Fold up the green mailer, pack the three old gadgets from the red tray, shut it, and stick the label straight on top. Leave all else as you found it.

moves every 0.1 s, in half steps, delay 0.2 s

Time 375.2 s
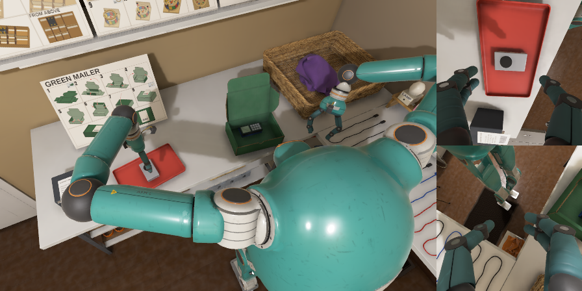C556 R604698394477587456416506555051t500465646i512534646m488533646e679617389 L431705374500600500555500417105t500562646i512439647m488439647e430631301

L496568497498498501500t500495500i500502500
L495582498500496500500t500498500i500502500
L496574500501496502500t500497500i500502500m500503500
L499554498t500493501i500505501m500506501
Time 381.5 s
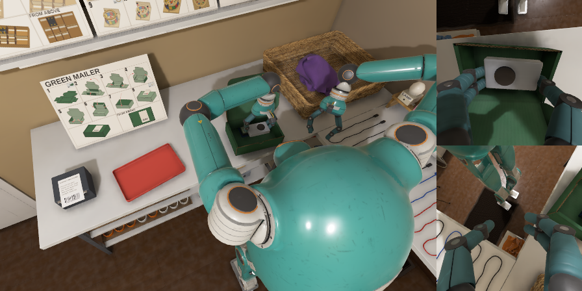C556 R605698394477587456416506555051t500465646i512534646m488533646e678616389 L547705411499600499404499471082t500555645i512455647m488455647e486642369

hold
L503534496501500497500
L503570494
L502586495
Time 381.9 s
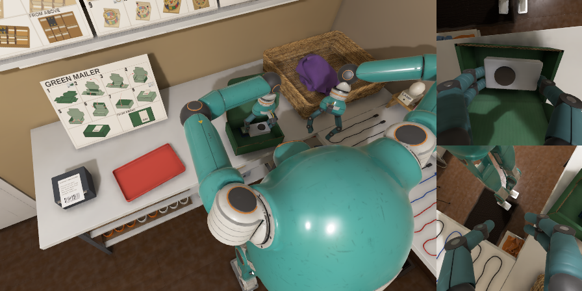C556 R604697394477587456416506555051t500465646i512534646m488533646e678616389 L547708411500600500404500471082t500555645i512455647m488455647e486644368

L502576499
L502558499
L500534500
L500524500
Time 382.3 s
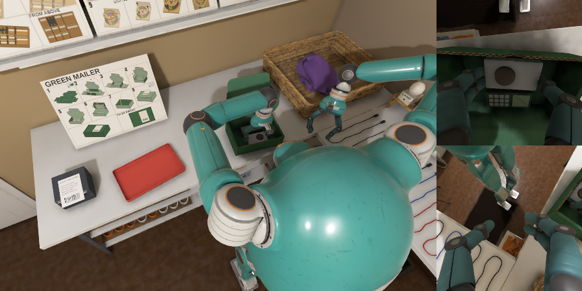C556 R604698394477587456416506555051t500465646i512534646m488533646e678616389 L548724410500600500404500471082t500555645i512455647m488455647e488654367

L499522498
L499514498
hold
hold
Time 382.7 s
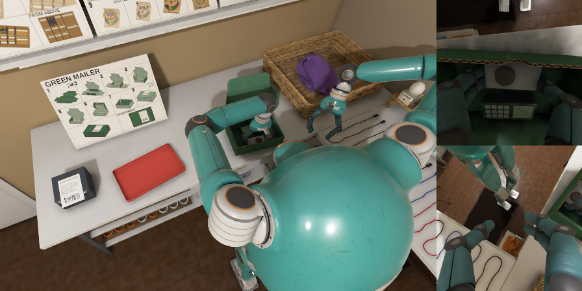C556 R604698394477587456416506555051t500465646i512534646m488533646e678616389 L547729410500600500404500471082t500555645i512455647m488455647e489656366

Lt500484500i500512499m500512499
Lt500495500i500504500m500504500
Lt500501500i500499500m500499500
Lt500502500i500498500m500498500
Lt500503500i500497500m500497500
Lt500504500i500496500m500496500
Li500492500m500493500
Lt500499500
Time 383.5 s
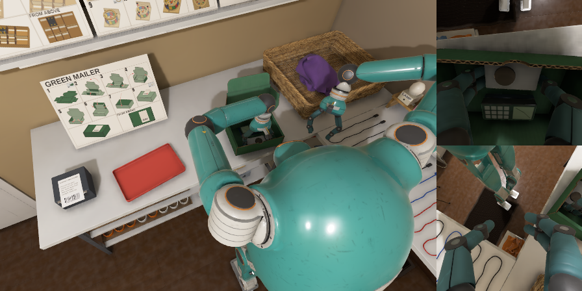C556 R604698394477587456416506555051t500465646i512534646m488533646e678616389 L547729410501600500404500471088t500558645i512452647m488452647e488656366

Lt500497500
Lt500496500
hold
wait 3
R492482533 L500458500
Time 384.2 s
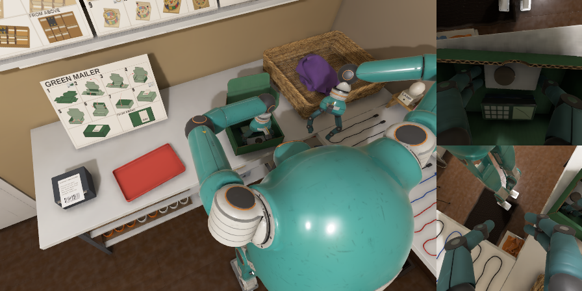C556 R604698394477587456416506555051t500465646i512534646m488533646e678616389 L547729410500600500404500471094t500556645i512445647m488446647e489656366

R487466565 L500414500e485448510
R484460578 L498398501
R484462578 L494406501500498500500
R484460578 L477424499501492493500
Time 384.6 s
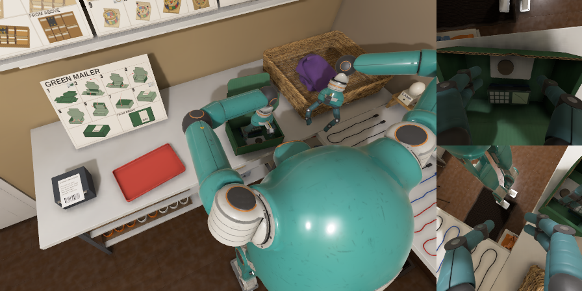C556 R603693403477587456416506555051t500465646i512534646m488533646e676615391 L547716410501600500404501471093t500556645i512445647m488446647e487651367

R483460576500500500500 L458446493501484484500
R483462576 L444460484502478478500
R485464571e455496530 L442468478503474476500
R491478543500500500500 L440470475503474476500
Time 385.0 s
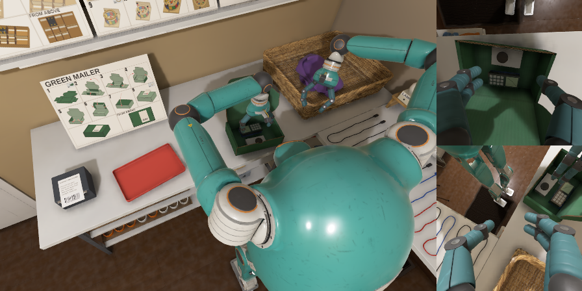C556 R599684421477587455416506554051t500465646i512534646m488533646e668616398 L541701409508600502407509463093t500556645i512445647m488446647e478643366

R497494513 L441472474503474476500
L442476476503476476500
L442476480501476475500
L444478484500478473500e437502431
